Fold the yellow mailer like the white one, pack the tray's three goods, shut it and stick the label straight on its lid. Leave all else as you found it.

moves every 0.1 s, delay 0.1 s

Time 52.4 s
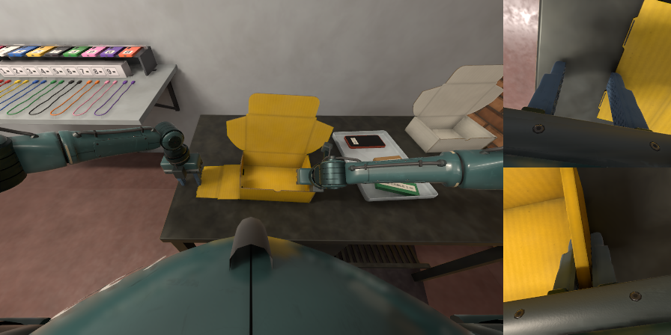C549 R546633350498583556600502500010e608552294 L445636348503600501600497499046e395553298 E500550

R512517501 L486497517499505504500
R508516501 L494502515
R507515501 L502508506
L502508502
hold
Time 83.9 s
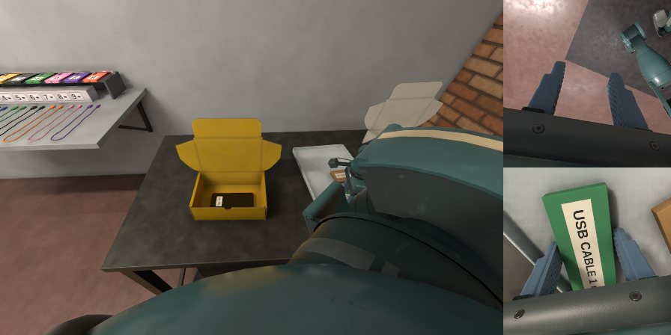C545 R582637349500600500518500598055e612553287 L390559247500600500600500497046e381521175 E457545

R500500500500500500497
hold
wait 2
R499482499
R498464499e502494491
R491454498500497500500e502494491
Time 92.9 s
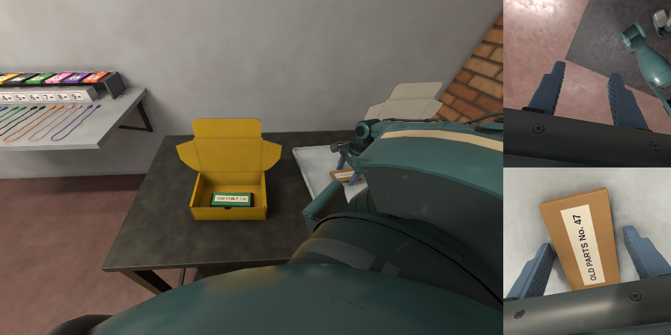C545 R591638376500600500481500598076e604548311 L390559247500600500600500497046e381521175 E457545

hold
R500499500500500500497
hold
hold
R500500499500500500497
hold
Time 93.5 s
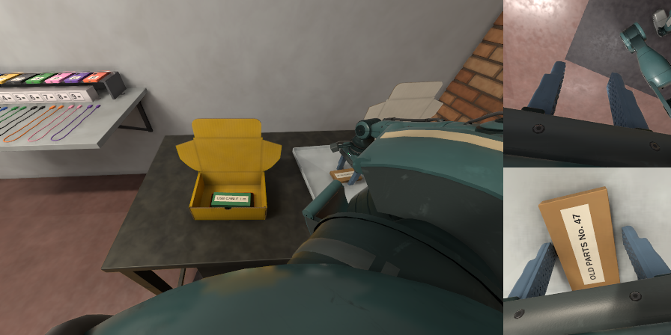C545 R591637376500600500481500598070e605548310 L390559247500600500600500497046e381521175 E457545

R500500500500500500497
hold
R500500500500500500497
hold
R500500500500500500497
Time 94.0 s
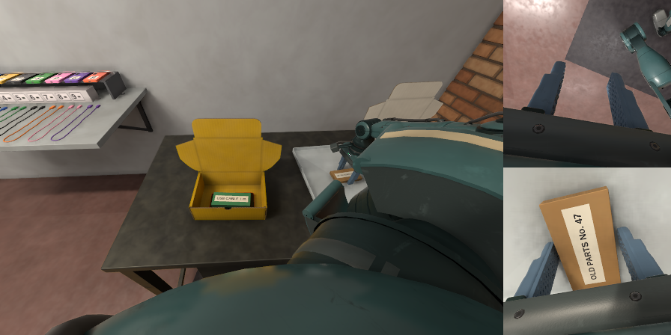C545 R591637376500600500481500598064e605548310 L390559247500600500600500497046e381521175 E457545

hold
R500500500500500500497
hold
R500500500500500500497
hold
hold
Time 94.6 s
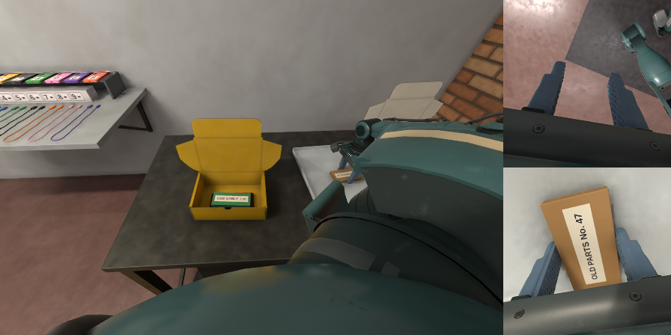C545 R591637376500600500481500598057e605548310 L390559247500600500600500497046e381521175 E457545

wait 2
R499483500
R497465499500501500500
R492455493500502500500
R485453487500503500500e509500480
R475457479500504499500e508501480
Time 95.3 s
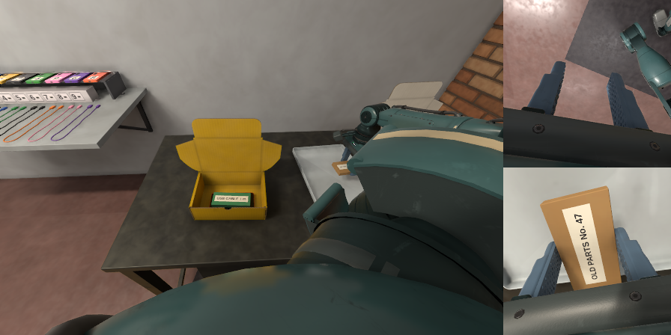C545 R588622374500600500483500599057e607547305 L390559247500600500600500497046e381521175 E457545

R465464472500505499500e507501481
R458480466500505500500e505499486
R453495463499505500500e503499492
R451503462499505500500e501502497
R450504463499505500500e499501504
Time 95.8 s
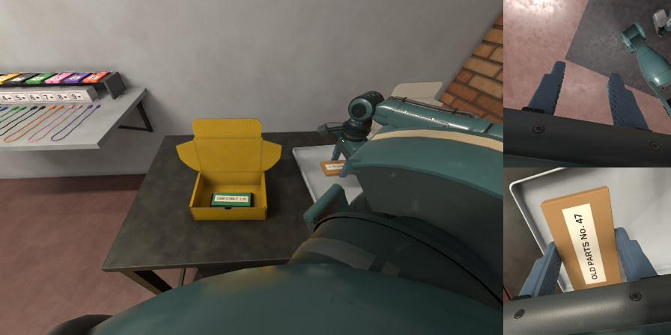C545 R567610357501600501492499600057e610547297 L390559247500600500600500497046e381521175 E457545

R447504467499505501500e495497516
R444504473500505501500e489496529
R441503481e481494543
R439502489e471492554
R438501496
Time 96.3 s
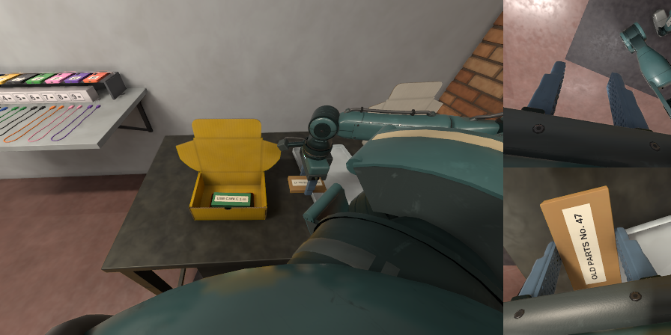C545 R536612343500600501499499600057e606546309 L390559247500600500600500497046e380521175 E457545

R438501501
R438501503
R438501503
R438501503
R439503503
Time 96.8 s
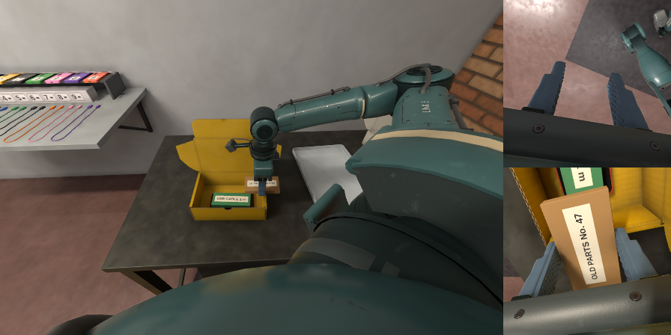C545 R502613343501600500499500600057e578539339 L390559247500600500600500497046e380521175 E457545

R446511503e442495521
R457522504 Le500500500
R476533506e468511508
R493540504e484518503
R501534503
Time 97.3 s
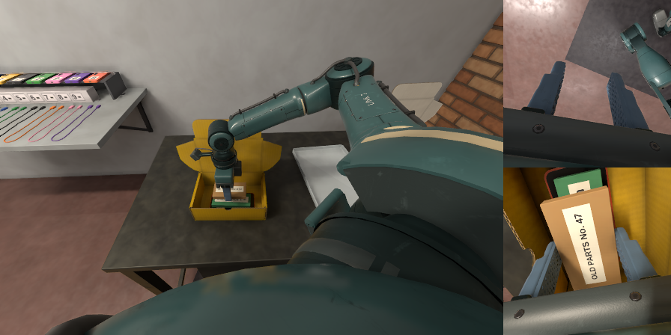C545 R480625345501600500500500600057e549538350 L390560247500600500600500497046e381521175 E457545

R501520502
R501509501
R501503500
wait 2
R501501500500500500515
hold
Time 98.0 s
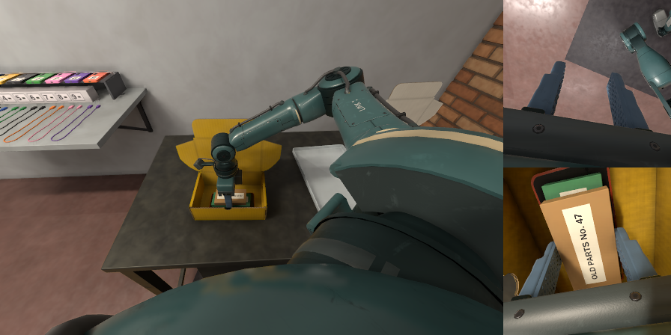C545 R480632346500600500499500600057e547543350 L390559247500600500600500497046e381521175 E457545

hold
hold
R500500500
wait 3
R500476498
R501452495
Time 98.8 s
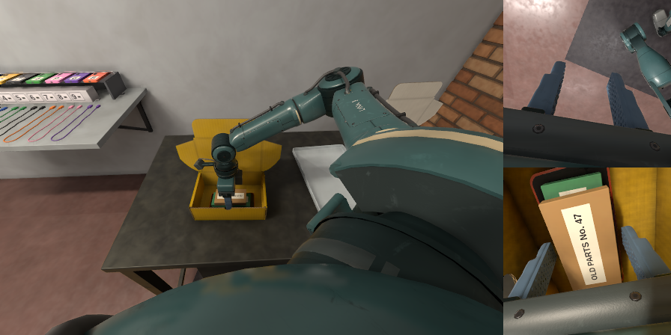C545 R481632346500600500499500600072e547543350 L390559247500600500600500497046e381521175 E457545

R509447490
R518453483e526481493
R528460477500501499500
R535466472
R538470471
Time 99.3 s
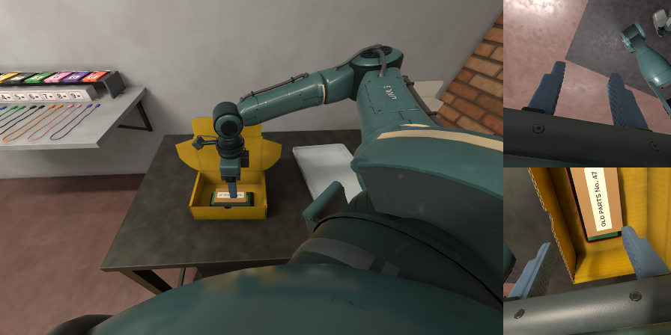C545 R488606338500600500500500600072e560533347 L390558247500600500600500497046e381521175 E457545

R537469472500501500500
R531463476
R522457484499501499500e522493487
R503455500499502499500e501486498
R484456515
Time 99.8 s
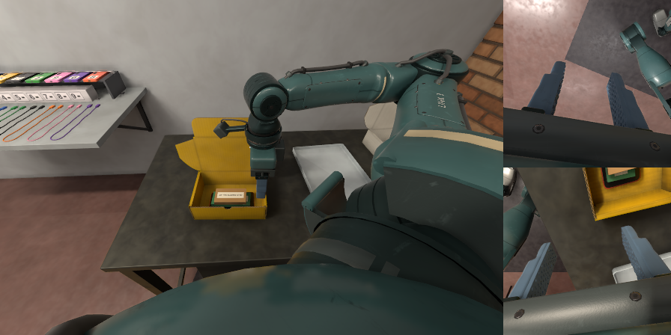C545 R505585325500600500502500600072e578531339 L390559247500600500600500497046e380521175 E457545

R474458523
R471459525
R470460526500501500500
R472464524
R482478515e483484502
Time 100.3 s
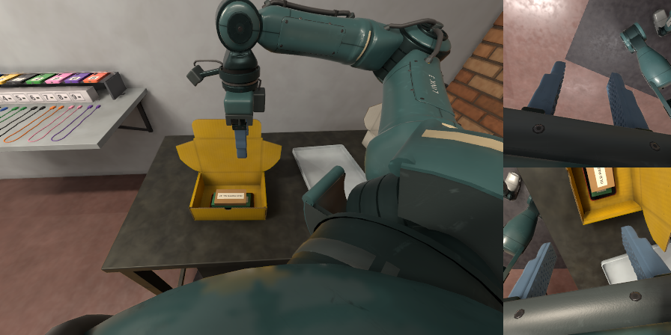C545 R492565337500600500503500600072e565523344 L390560247500600500600500497046e380521175 E457545

R494493505e495494500
hold
hold
hold
hold
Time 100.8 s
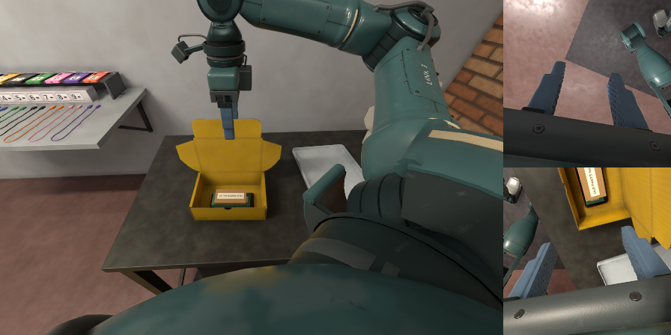C545 R487559341500600500503500600072e561519344 L390559247500600500600500497046e381521175 E457545

B500501497
B501502489
B502504478
B503506466
B505508455
B506510445
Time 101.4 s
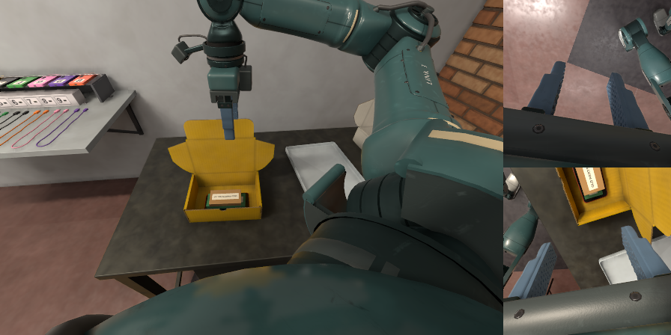C545 R487559341500600500503500600072e561519344 L390559247500600500600500497046e381521175 E457545

B506511438
B507512432
B508513427
B508513425
B507513425
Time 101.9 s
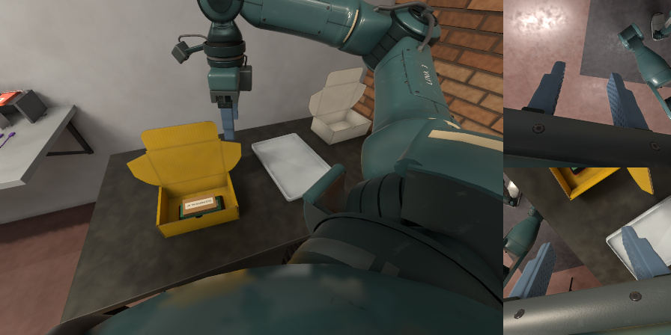C545 R487559341500600500503500600072e561519344 L390559247500600500600500497046e380521175 E457545

B507513426
B507513428
B507512434
B506511441
B505509449
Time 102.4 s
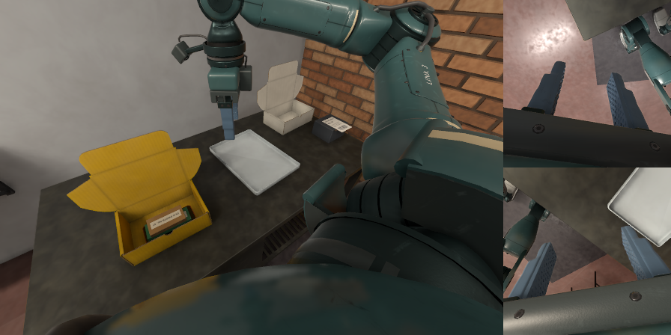C545 R487559341500600500503500600072e563519343 L390559247500600500600500497046e379521178 E457545

B504507458
B503505469
B502504481
hold
hold
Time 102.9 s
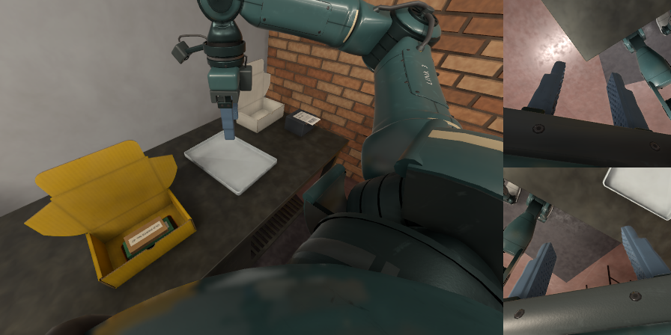C545 R487559341500600500503500600072e561519344 L390559247500600500600500497046e380521175 E457545

hold
hold
hold
E502500
E519501
E548502
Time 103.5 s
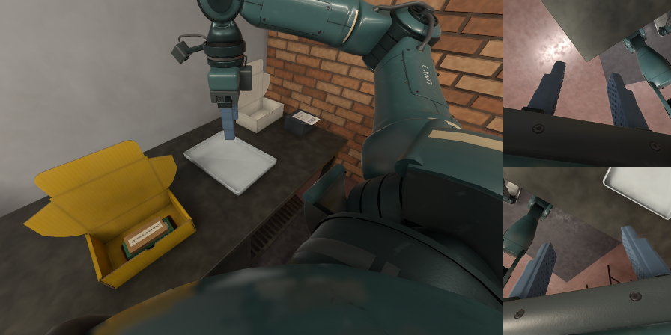C545 R488559341500600500504500600072e561519344 L390559247500600500600500496046e380521175 E457545

E582503
E608504
E618504
E610504
E585503
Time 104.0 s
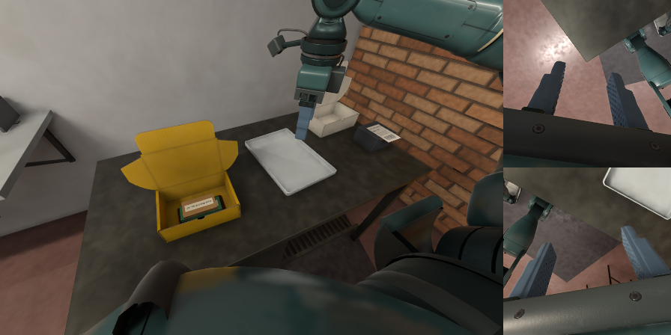C546 R534558336500600500545500589072e602519308 L407559291500600500590500456046e368521229 E481546

hold
hold
hold
hold
hold
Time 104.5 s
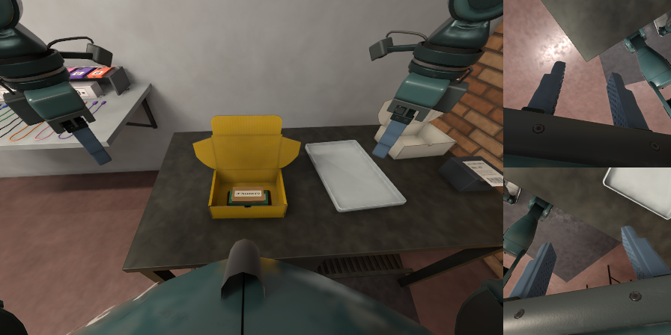C546 R563558321500600500569500573072e620518275 L428559315500600500573500431046e373521267 E498546

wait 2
R496512519502494507462 L503511520503507493488
R492523538505487515500 L506522541506513486500
R492528546506485517500 L507527549506515483500
R492527545506485517500 L508526548507516483500
R491527544506485518500e495515513 L508526548507516483500e506514515
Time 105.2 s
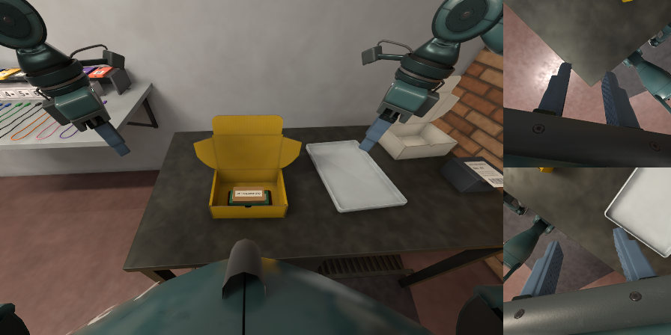C546 R561566334483598504557507582052e621524277 L430566329517598505561493421034e374526270 E498546

R490527544507485518500 L508525548507515483500e509513518
R490527544507484517500 L508525547508515483500
R489527542507484518500 L509526545508516482500
R484531535507484519500 L514530540508516481500
R478535527507483520500 L520535532508517480500
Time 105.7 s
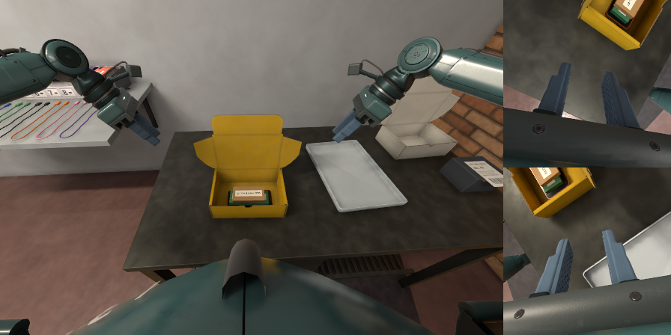C546 R556580357450587505527510596034e615534287 L435580354549587507531490406034e380535281 E498546

R472537514507483520500e481531518 L527538517508517481500
R471536503507485518500 L530537505508515483500
R481522499505492511500 L520523500505509489500
hold
hold
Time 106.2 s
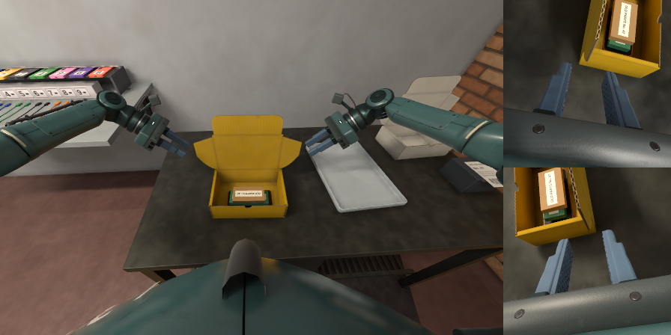C546 R543598364426567496498504600034e606550295 L447598363574567499502497400034e389551291 E498546

L500500500
R498501500 L503501500
R484501500 L516500500
R470500499500499500500 L530500500e508498508
R463500499 L537500501e511497510
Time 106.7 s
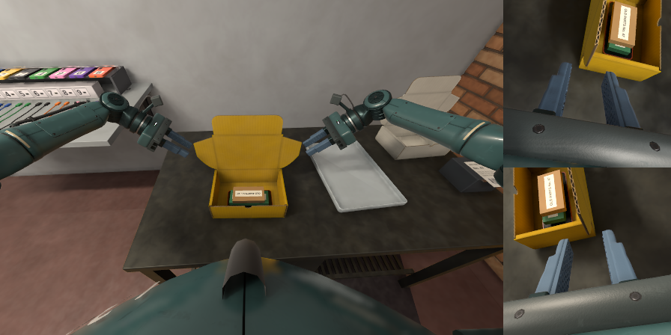C546 R540598364426567497499503600034e606550296 L450598363574567500502497400034e390552292 E498546

R465500499 L534500501
R479500499 L521500500
R494500500
hold
R500500500
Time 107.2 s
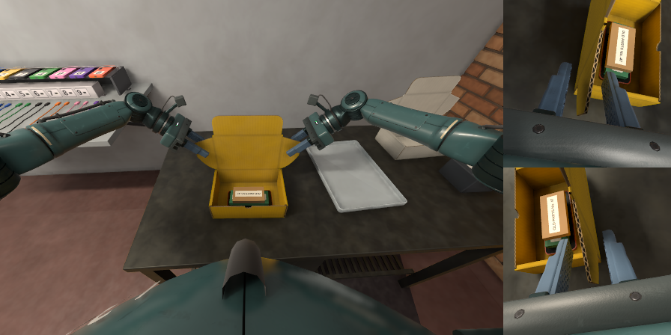C546 R527599364426567496498503600034e601550300 L464598363574567499502497400034e394552295 E498546

hold
hold
hold
L499499500
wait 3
R500500500500500500466 L500500500500500500466
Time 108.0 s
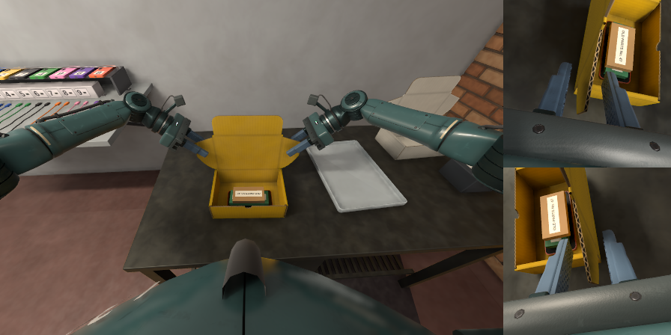C546 R527599364426567496498503600034e601551300 L463598363574567500502497400034e394552295 E498546

hold
hold
hold
hold
hold
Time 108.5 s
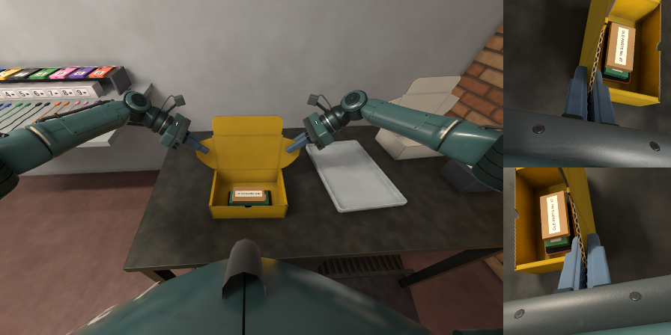C546 R527599364426567497498503600003e601551300 L463598363574567500502497400003e394552295 E498546

hold
hold
R500500500500502499500 L500501500500498500500
R500500499500506499500 L500500499500494500500
R500501498500515499500 L501501498500485501500
R500501496499527498500e525486481 L501501496500473502500
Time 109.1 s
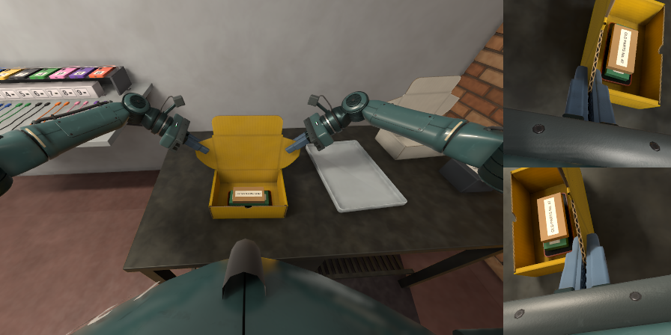C546 R527599364426567502505503600002e602550298 L463598363574567505509497400002e392551294 E498546

R499501494499529498500e522478483 L501501494500471501500e477482481
R499501495500523498500e513477490 L502501496500477501500e486478488
R499501498499519498500 L502501498499482501500
R499501499499517498500 L501501498499483501500
R499502499499517498500 L501501498499483501500
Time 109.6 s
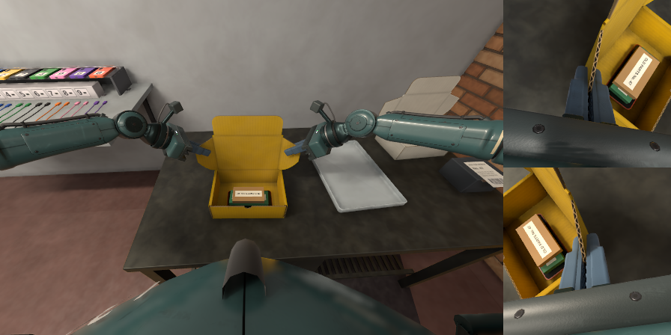C546 R526598361434567534548502588002e612541291 L464598361564567537551498414002e383543285 E498546

R499502498498517498500 L501501498499483501500
R499502498498517498500e495489504 L502501498498484501500
R498502498498517498500e500506501 L502501498498484501500e501499501
R498502499499517498500 L503501498499483501500
R498502499499517498500e498508504 L503501499499483501500e502518502
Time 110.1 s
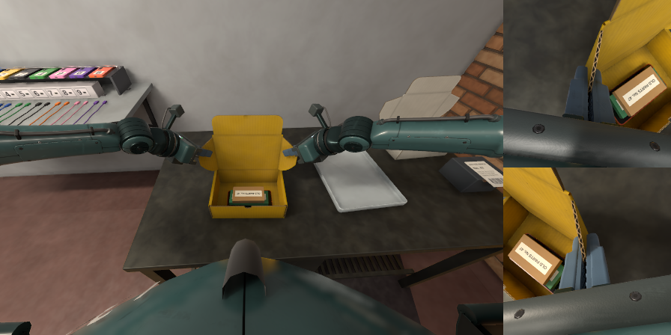C546 R525598360448568552573502569002e612535291 L465597359549568554575498434002e382536285 E498546

R498502499499517498500 L503501499499483501500
R497502499499524498500e489532509 L503502499499476501500e512521511
R495502499499534498500 L505502499499466501500
R494501500499537499500 L506501500499463501500
R494501501499535499500 L506501501499466501500
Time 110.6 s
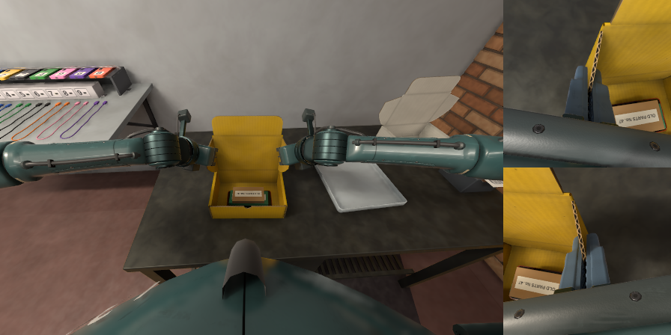C546 R523598359480568570596501527002e606547296 L467598358517568571597499477002e387547290 E498546

R496501500499524499500 L504501501499476500500e529506521
R498501500499510499500 L501501500499489500500
hold
hold
R501501500499498500540 L499501500499503500540
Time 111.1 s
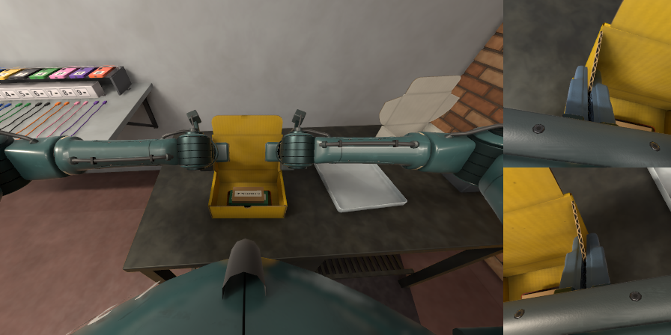C546 R521598359501569573600500499002e594551304 L469597358496569573600500505002e399550299 E498546

R504501501499483500540e522493487 L497501501499517499540
R506502502499468500540e539487475 L494502502499532499540
R507502503499462501540e539486471 L494501502500537499540
R506501503499463501540e530484475 L495500502500537499540e473480476
R507500500500468501536e521479481 L493499499500533499535e481477482
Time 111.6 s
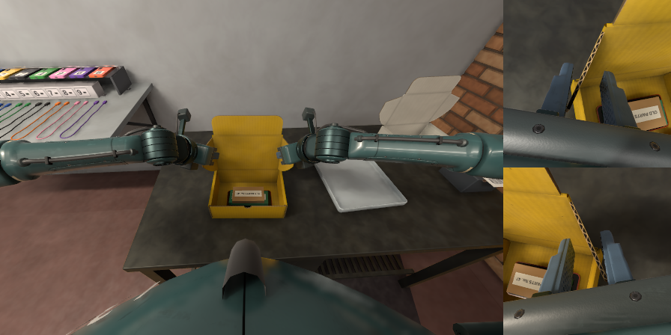C546 R524599359468570564590501544035e607546295 L466598359529570566592499460035e387547290 E498546

R510498494501474501500e517480484 L489498494501525499500e484480484
R513498490500479501500e514484484 L487499489500520499500e492492491
R514500488499481501500 L486499489500519499500
R515500489500482501500 L485500489500518499500
R514500490500483501500 L485500489500517500500
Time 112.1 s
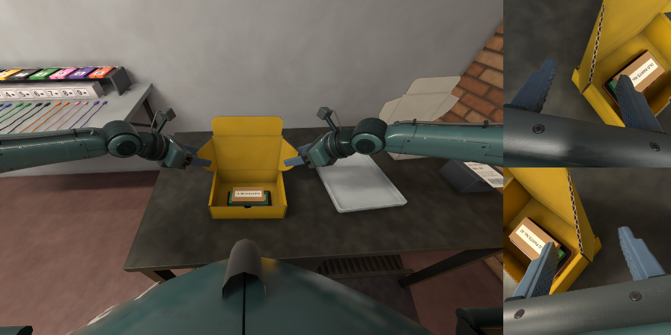C546 R531599355442569544563503578066e616538286 L459598355556568547566498425066e378539280 E498546

R514500490500482501500 L487500489500518500500
R514500490500481500500e508518488 L486500490500519499500e494518489
R514500503500480500500e499523500 L485500504500520499500e503523502
R514500522500477501500e484523520 L485501522500523500500
R510501534500475502500 L489502533500524499500
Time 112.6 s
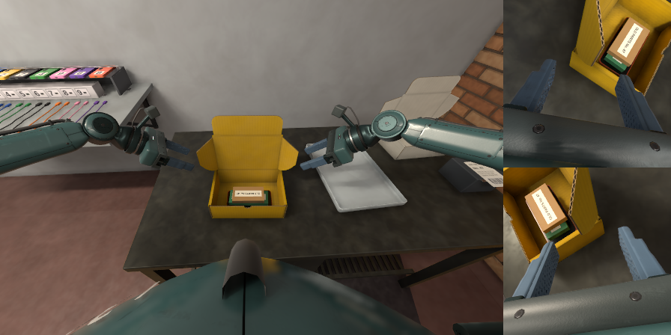C546 R539598355430568522532503595066e620545281 L451598354569568524536497407066e375546275 E498546

R498502534500477504500 L501502534500523499500
R486501528501480505500 L512501529501521499500
R480500511501487505500 L520500512501513500500
R477500492500496506500 L523500493
R477500484500500506500 L523499485e494496496
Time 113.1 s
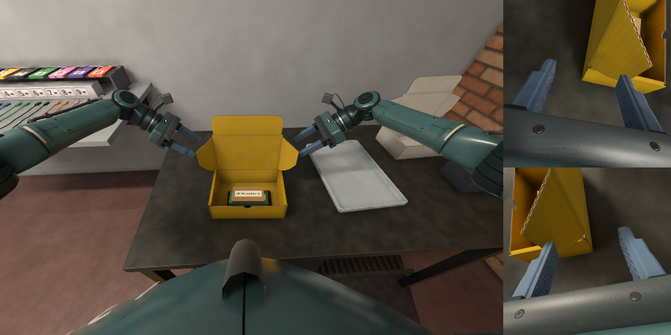C546 R534599366421562496498504600066e602553298 L456598365575567499502497400066e394552294 E498546

R477500485500501507500 L523500486
R475500492500501507500 L524500492
R475501496500501506500e496506501 L525500497
R483500499500500504500e495503503 L517500499
R494500500500500502500e498501501
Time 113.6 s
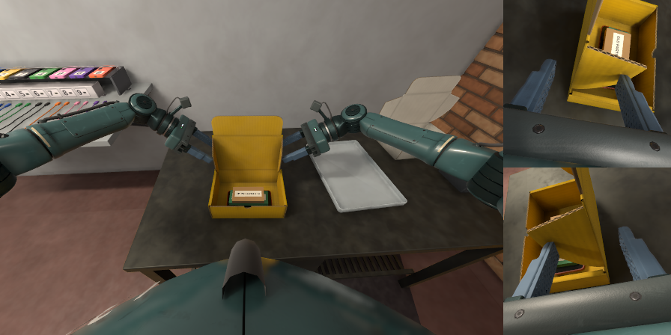C546 R521598361414551496498503600066e602558297 L469598360574567500502497400066e394551295 E498546

hold
hold
R496501500500499501460 L504500501500501500460
R492501501500498503460 L508500502500502500460
R490500502500498504460 L510500503500503499460
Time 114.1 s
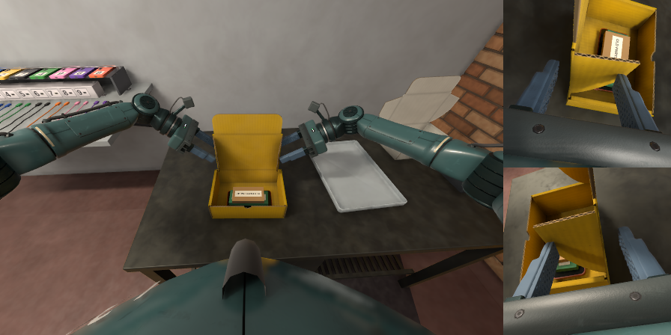C546 R520599361413550495497503600061e601558297 L470598361574567499501497400055e394551295 E498546

R491500503500498504460 L508500504500503499460
R491500503500498504460 L508500503500502500460
R492501504500498504462 L508500503500502500467
R494500503500498504500 L507500502500503500500
R496500502500498504500 L505500502
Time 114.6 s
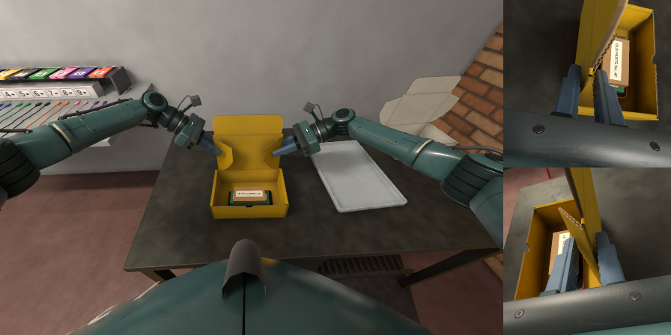C546 R515599363410543492492503600016e596561300 L474598362574567495496497400011e399552299 E498546

R497500501 L503500501500501500500
hold
hold
L502500500500500500540
L502500500500501500540
L501500500500500500540
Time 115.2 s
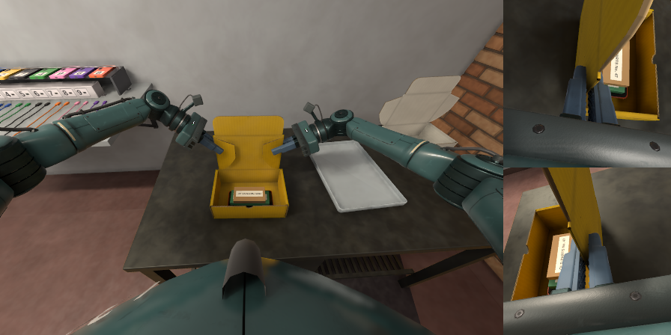C546 R515599363409541491491503600006e594563301 L475598363574567494495497400008e401552300 E498546

L500500500500500499540
L500500500500500499540
L501500500500500500540
L501500500500500500540
hold
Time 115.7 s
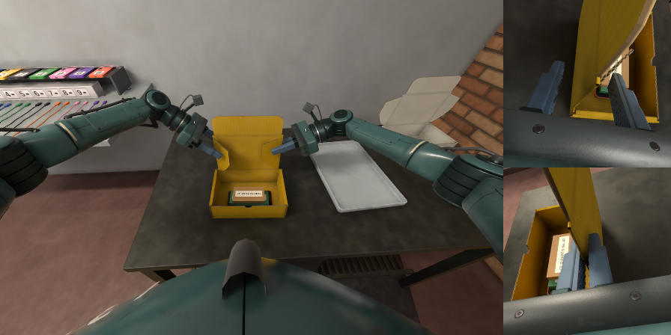C546 R514599363409541491491503600006e594563301 L475598363574567493494497400058e401552300 E498546

hold
hold
hold
hold
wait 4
R500500499500499500500 L497498500
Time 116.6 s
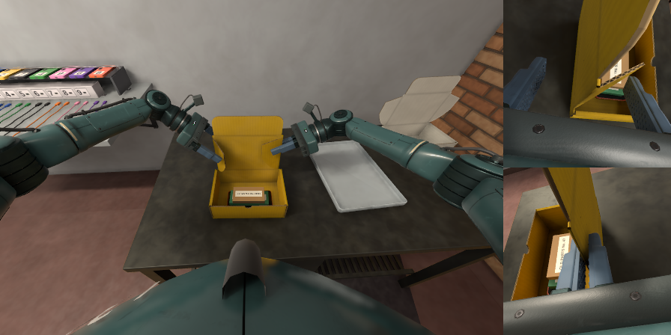C546 R514599363409541491491502600006e594563301 L475598363575566493494497400084e401553300 E498546

R500501494506499500500 L482485502
R500502488515500500500 L467471503500499501500e485482494
R501504481525500501500 L465468498501499506500
R501508476533500501500 L471474491501499512500
R501513474539499501500 L480484486501499520500
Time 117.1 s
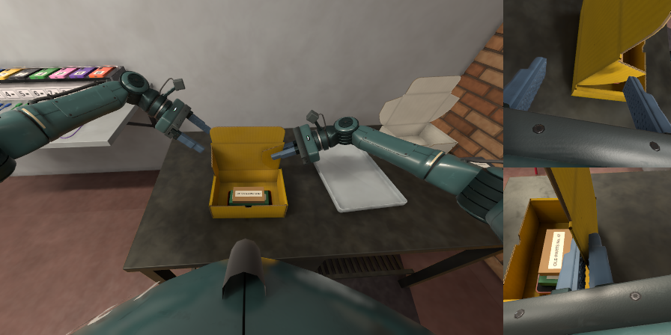C546 R514600357409541503491474596006e602564295 L463587362570571495495497400084e396546297 E498546

R501517474540499501500 L487492482501498526500
R502518479534499500500e515518469 L491494480501498529500
R502515485525500499500e508515477 L492495480501498530500
R501509493514500499500e503509488 L495495481502498530500
Re501503497 L500496482502498528500
